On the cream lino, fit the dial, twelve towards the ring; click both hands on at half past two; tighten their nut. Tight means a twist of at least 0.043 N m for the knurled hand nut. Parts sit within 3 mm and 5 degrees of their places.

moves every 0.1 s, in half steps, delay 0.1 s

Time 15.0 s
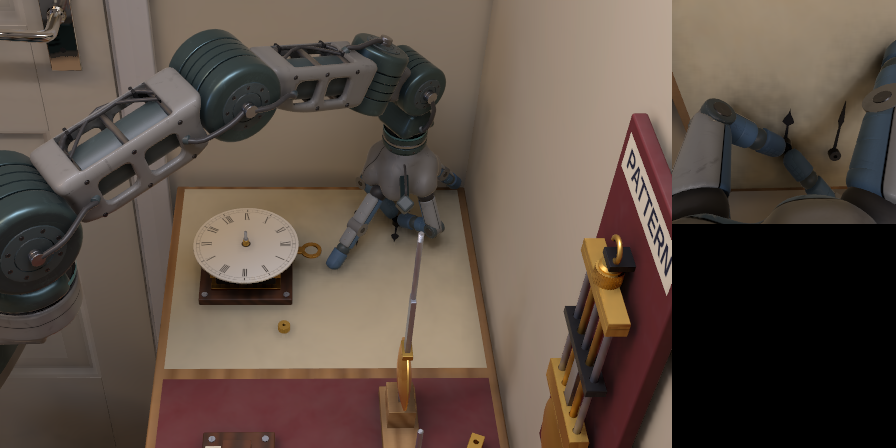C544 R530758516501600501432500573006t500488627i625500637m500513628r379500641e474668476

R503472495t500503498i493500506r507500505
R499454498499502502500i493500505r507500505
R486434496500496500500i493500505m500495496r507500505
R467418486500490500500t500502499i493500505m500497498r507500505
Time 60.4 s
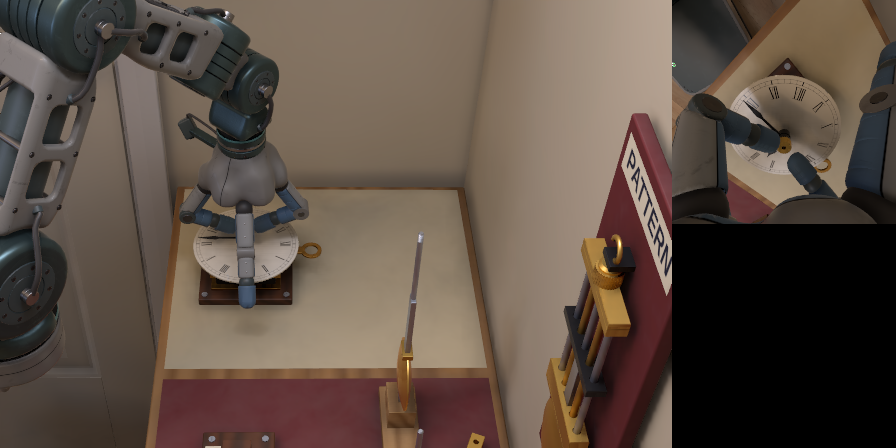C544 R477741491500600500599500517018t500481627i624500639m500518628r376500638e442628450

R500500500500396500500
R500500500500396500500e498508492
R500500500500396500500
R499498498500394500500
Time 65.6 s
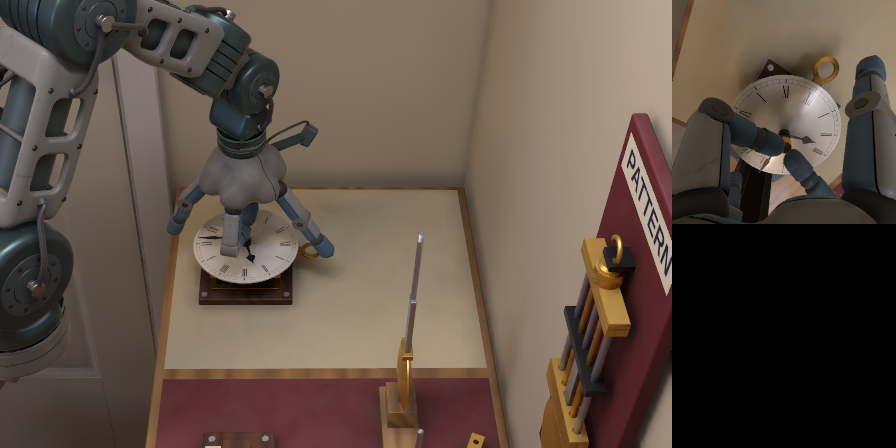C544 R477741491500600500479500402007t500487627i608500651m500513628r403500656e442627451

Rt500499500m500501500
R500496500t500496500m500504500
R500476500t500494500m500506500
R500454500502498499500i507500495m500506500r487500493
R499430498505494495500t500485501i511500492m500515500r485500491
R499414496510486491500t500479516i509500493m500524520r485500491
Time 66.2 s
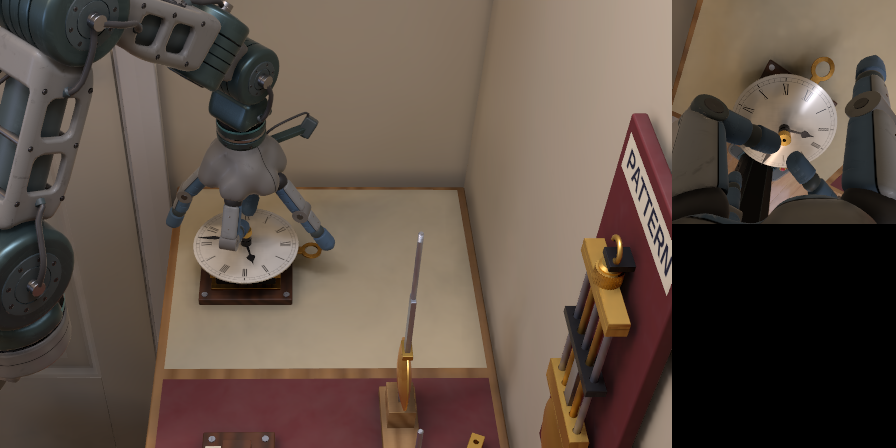C544 R477736492500600500480500402017t500482627i610500650m500518628r401500655e440625449

R497410497518476482500t500469529i506500495m500529528r486500490
R497416497523466473500t500465526i506500495m500534525r488500491
R497424497526462468500t500462514i506500495m500539513r490500492
R497428497526462466500t500460504m500543505
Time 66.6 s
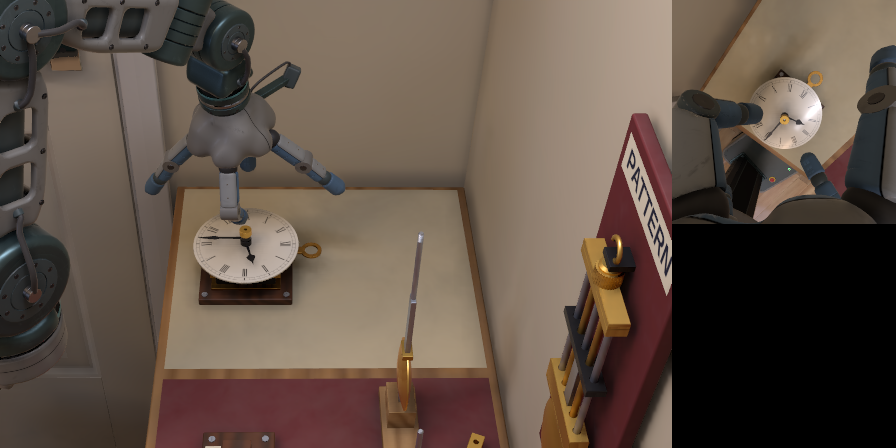C544 R477718491512598513497514401079t500449654i619500642m500547653r383500644e429619434

R497436497521464465500t500470501m500534502
R498444499518470468500m500522499r498500498
R499460498512478476500t500494499i501500499
R499474498508486483500
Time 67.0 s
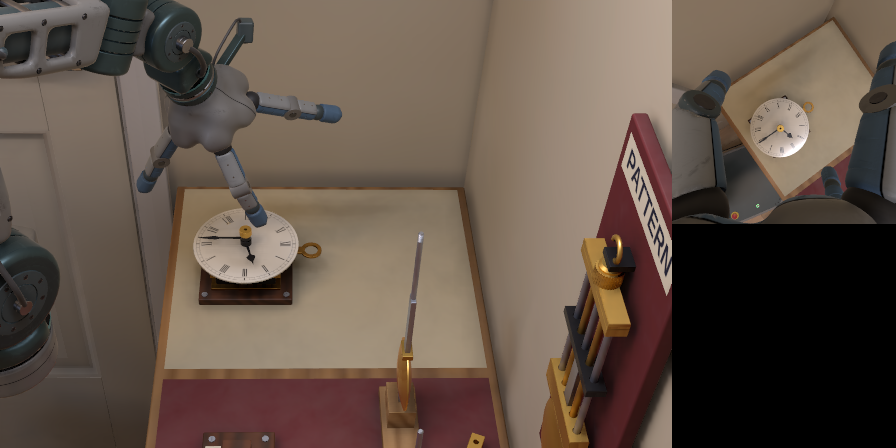C544 R477704491530589535528527408161t500409658i623500639m500590658r377500639e416618416

R500488500
hold
hold
R500500500500500500500
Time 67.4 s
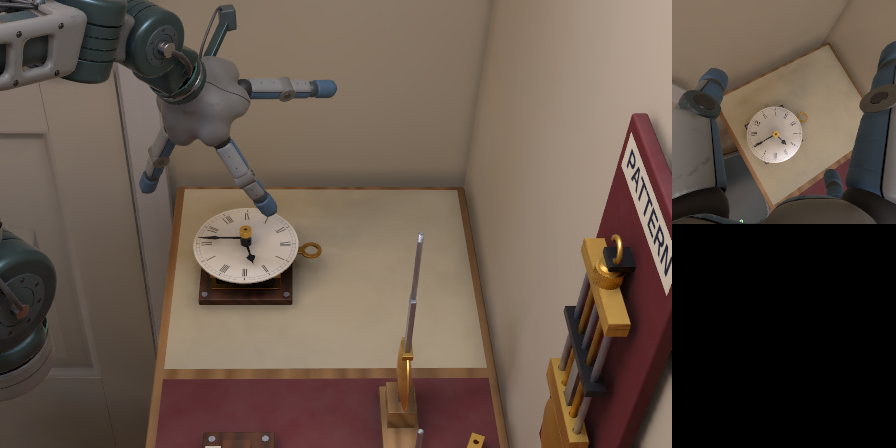C544 R477700491534585540535527411161t500407658i624500638m500593657r376500638e413618412

hold
hold
hold
hold
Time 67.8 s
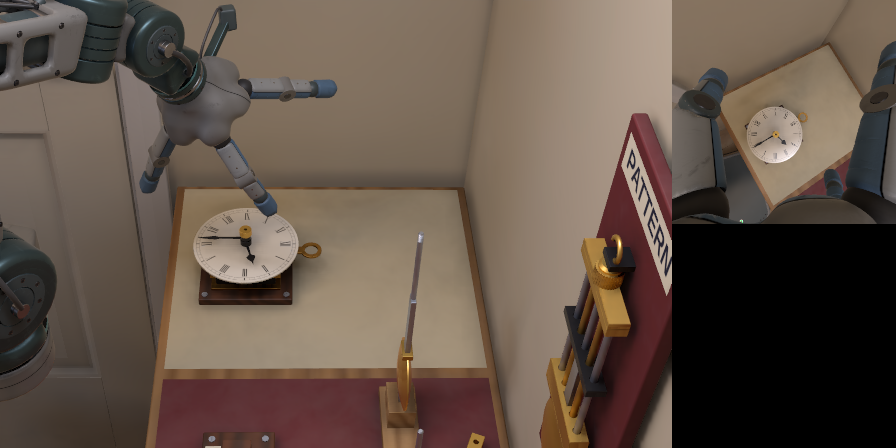C544 R477700491534585540536527411161t500407657i624500638m500593657r376500638e413618412

hold
hold
hold
hold
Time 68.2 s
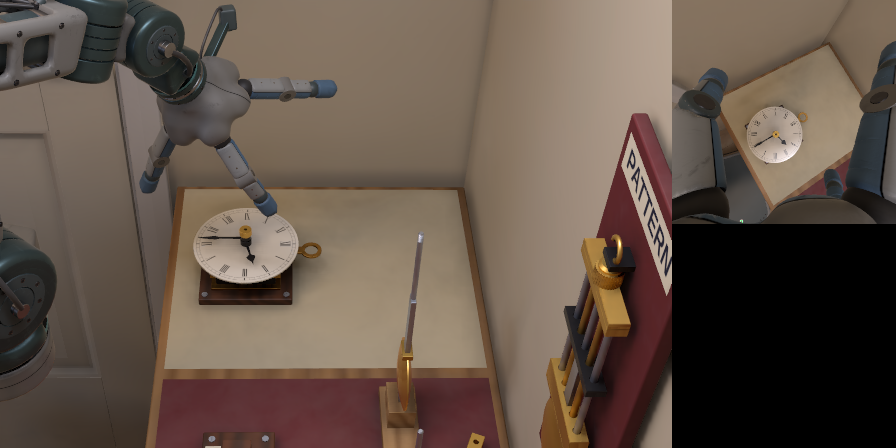C544 R477700491534585540535527411161t500407657i624500638m500593657r376500638e413618412

done
